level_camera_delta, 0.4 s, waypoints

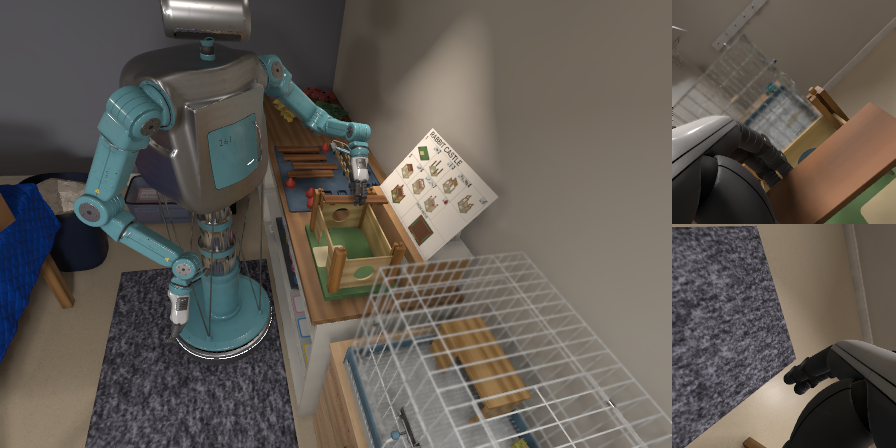R -376 1042 648, -55 83 12, 34 35 -87, 96, tips 15 -12 123, 21 106 124, 4 106 125. L 176 720 984, 4 98 -17, -23 18 96, 46, tips 14 -17 124, 22 -77 125, 5 -78 125. Base. Camera 1774, 10 65 75, 99 -15 0

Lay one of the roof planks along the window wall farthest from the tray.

R500500500t500500500m500500500 L525547397493498498485t504467491i499522495m500512497 B500500500
